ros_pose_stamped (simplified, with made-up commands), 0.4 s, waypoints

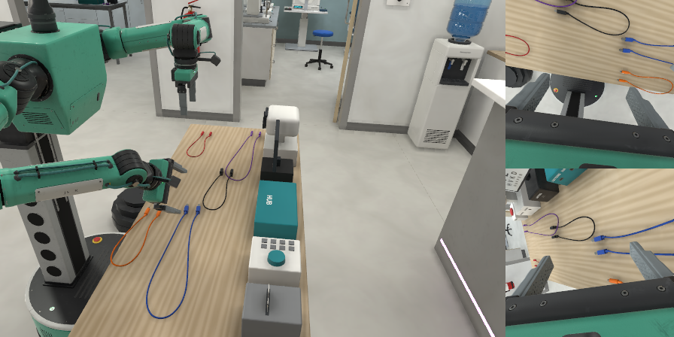R 522 -286 983, 37 62 -69, -1 -75 -67, 110. L 500 -37 1149, 0 0 -100, 0 -100 0, 110. Base. Camera 775 -1108 1573, -5 85 -52, 100 8 4
right_pose: {position: {x: 0.5216, y: -0.2860, z: 0.9827}, orientation: {x: -0.917, y: 0.072, z: -0.177, w: 0.349}}
right_gripper: {position: 0.1100}
left_pose: {position: {x: 0.4995, y: -0.0373, z: 1.1491}, orientation: {x: -1.000, y: 0.000, z: 0.001, w: 0.001}}
left_gripper: {position: 0.1100}
base: {forward: 0.0000, left: 0.0000, turn_left: 0.000}

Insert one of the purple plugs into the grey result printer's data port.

right_pose: {position: {x: 0.5285, y: -0.2684, z: 0.9725}, orientation: {x: -0.902, y: 0.087, z: -0.194, w: 0.375}}
left_pose: {position: {x: 0.4997, y: -0.0374, z: 1.1494}, orientation: {x: -1.000, y: 0.000, z: 0.001, w: 0.001}}
base: {forward: 0.0000, left: -0.0001, turn_left: 0.000}
